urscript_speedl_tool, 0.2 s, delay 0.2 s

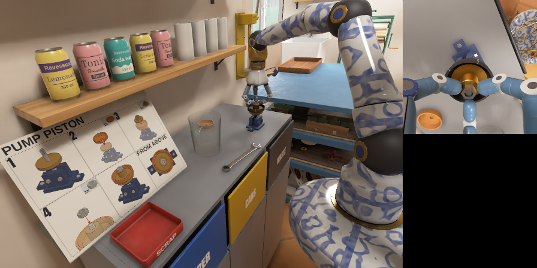R 204 375 931, 0 100 2, -11 2 -99, 24, tips 0 -21 132, 17 9 131, -17 10 131. Base. Camera 485, -4 48 88, 100 8 0

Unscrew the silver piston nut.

speedl(in_tool([-0.004, -0.003, -0.002, 0.05, -0.01, 1.92]), a=5)
rq_move(205)
set_thumb([0.000, 0.000, 0.000])
set_index([0.000, 0.000, 0.000])
set_middle([0.000, 0.000, 0.000])
set_base([0.000, 0.000, 0.00])
